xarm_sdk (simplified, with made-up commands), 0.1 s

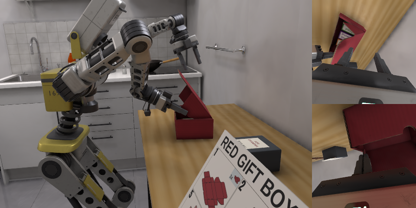R 458 -82 117, 88 -3 -48, 5 100 3, 2. L 511 104 287, 34 -9 -94, 90 31 30, 63. Base. Camera 384 -1099 428, -4 96 -26, 100 3 -4
right.set_servo_cartesian([458.2, -82.0, 116.8, 176.4, 61.3, 173.9])
right.set_gripper_position(17)
left.set_servo_cartesian([511.2, 104.2, 287.4, 162.1, 10.6, 105.6])
left.set_gripper_position(489)
base.move(0.0, 0.0, 0.0)

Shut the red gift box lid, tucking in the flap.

right.set_servo_cartesian([458.8, -82.1, 116.5, 176.6, 61.3, 174.0])
right.set_gripper_position(0)
left.set_servo_cartesian([508.7, 67.7, 284.4, 163.8, 5.6, 98.3])
